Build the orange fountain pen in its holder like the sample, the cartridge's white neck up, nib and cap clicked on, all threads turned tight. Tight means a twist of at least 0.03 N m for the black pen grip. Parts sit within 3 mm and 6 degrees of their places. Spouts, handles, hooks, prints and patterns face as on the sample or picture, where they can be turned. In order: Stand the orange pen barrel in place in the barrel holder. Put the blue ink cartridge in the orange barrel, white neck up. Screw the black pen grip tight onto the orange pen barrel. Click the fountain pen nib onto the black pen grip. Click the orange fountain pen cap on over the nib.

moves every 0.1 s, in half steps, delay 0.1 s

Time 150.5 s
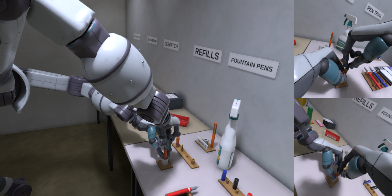C520 R527608411504600505564493576000t514552653i532567655m509557599e441477344 L526621415526564428406500466000t522456653i524429655m509444578e403586525

hold
Rt509506498i498493497
Rt510506498
hold
Rt500497500i501502500
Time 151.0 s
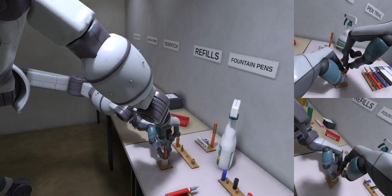C520 R527608411504600505564493576000t514551652i530568655m509557599e441478344 L526621415526564428406500466000t522456653i524429655m509444578e403586525

Rt497495501i503504500
Ri504504500
Rt497497501i503501500
Rt497501500i503499500
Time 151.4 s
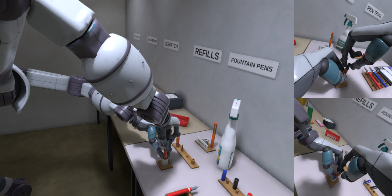C520 R527608411504600505564493576000t511546653i534571655m509557599e441477344 L526621415526564428406500466000t522456653i524429655m509444578e403586525

Rt497503500i503497500
hold
Rt502504499i499495499
Rt507508499i495492498
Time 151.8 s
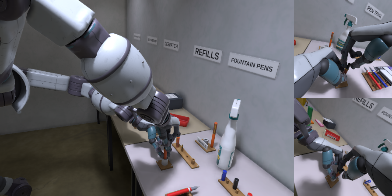C520 R527608411504600505564493576000t509549653i537568654m509557599e441477344 L526621415526564428406500466000t522456653i524429655m509444578e403586525

Rt511510498i494489497
Rt511505500i496493498
Ri497494498
hold
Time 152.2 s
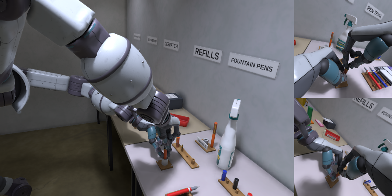C520 R527608411504600505564493576000t514552653i533566655m509557599e441477344 L526621415526564428406500466000t522456653i524429655m509444578e403586525

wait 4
Rt509506499
hold
Rt507509497i499491496
Rt502504499i500495498
Rt497498500i503501499
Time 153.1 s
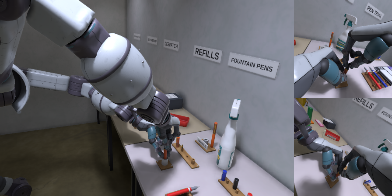C520 R527608411504600505564493576000t514552653i532567655m509557599e441477344 L526621415526564428406500466000t522456653i524429655m509444578e403586525

Rt496495501i504503500
Rt498494500i501505500
Rt503493500i496506500
Rt508493500i492506500
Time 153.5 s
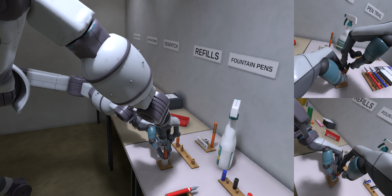C520 R527608411504600505564493576000t510548653i535570654m509557599e441477344 L526621415526564428406500466000t522456653i524429655m509444578e403586525

Rt510494500i491504500
Rt499501500i500499500m500500499
Rt503499500i497501500m500498495
Rt503498500i497501500m500498494
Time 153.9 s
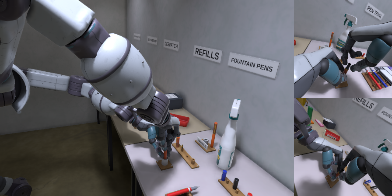C520 R527608411504600505564493576002t516543653i529574654m509557599e441477344 L526621415526564428406500466000t522456653i524429655m509444578e403586525

Rt505502500i495502500
Rt502505500i498498500
Rt501505500
Rt500504500i500497500
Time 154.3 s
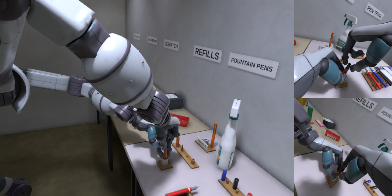C520 R527608411504600505564493576000t521545653i524575654m509555593e441477344 L526621415526564428406500466000t522456653i524429655m509444578e403586525

Rt500499500i500497501
Ri500497501
Rt500502499i500500499
Rt501507498i501497498m500500497
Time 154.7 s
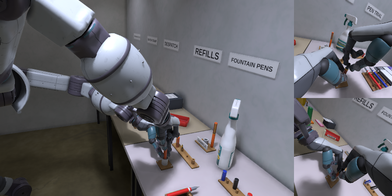C520 R527608411504600505564493576000t521544653i524572656m509555593e441477344 L526621415526564428406500466000t522456653i524429655m509444578e403586525

Rt501508498m500499496
Rt501506499m500499496
Rm500500496
Ri500496499m500500496
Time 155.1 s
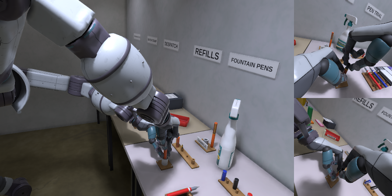C520 R527608411504600505564493576000t521547653i524572654m509554589e441477344 L526620415526564428406500466000t522456653i524429655m509444578e403586525

Rm500500496
Rm500500496
Rt501506498i501495498m500500496
Rm500500496
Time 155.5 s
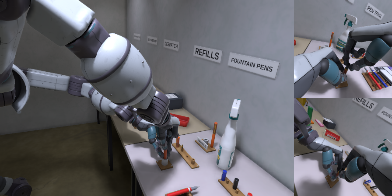C520 R527608411504600505564493576000t521547653i524572655m509554584e441477344 L526621415526564428406500466000t522456653i524429655m509444578e403586525

Rm500501497
Rt502513496i502488496m500500501
Rt501502499i501498499m500500503
Rt499495500i500505500m500499505
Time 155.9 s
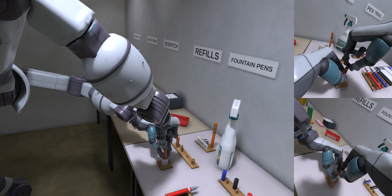C520 R527608411504600505564493576000t522548653i524572654m509555582e441477344 L526620415526564428406500466000t522456653i524429655m509444578e403586525

Rt497495500i502505500m500500504
Rt493498500i506502500m500500503
Rt490504500i510497500m500500503
Rt490507500i509494500
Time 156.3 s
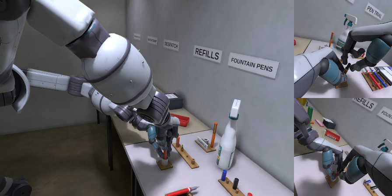C520 R527608411504600505564493576001t517544653i529576654m509554587e441477344 L526620415526564428406500466000t522456653i524429655m509444578e403586525

Rt495507500i505493500m500500502
Rt503509500i499492499
Rt509511499i495489498m500501502
Rt511511498i495489497
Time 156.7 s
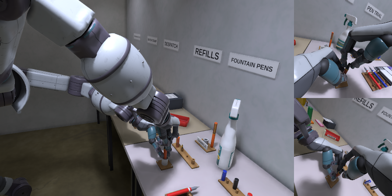C520 R527608411504600505564493576000t511553653i535567654m509554589e441477344 L526621415526564428406500466000t522456653i524429655m509444578e403586525

Rt510506499i496494498
hold
Rt510505498i497494497
Rt510506497
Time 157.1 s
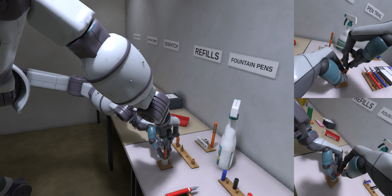C520 R528608411504600505564493576000t514554653i531568655m509555590e441477344 L526621415526564428406500466000t521456653i524429655m509444578e403586525

Rt511506497i497492496m500500501
Ri497492496
Rt510505498i497491496
Rt510505498i499492497
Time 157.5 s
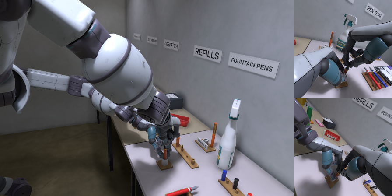C520 R528608411504600505564493576000t517557651i526568653m509555591e441478344 L526621415526564428406500466000t521457653i524429655m509444578e403586525

hold
Rt504488503i499506501
Rt504485503i499509501
Rt503487503i500509501
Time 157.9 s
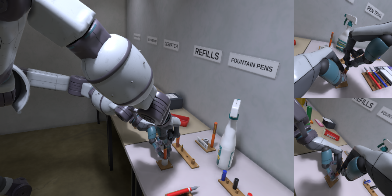C520 R528608411504600505564493576000t518554651i525570653m509555591e441478344 L526621415526564428406500466000t521457653i524429655m509444578e403586525

Rt499492502i504504501
Rt492501500i509498500
Rt489506500i511494500
Rt492508500i507493500
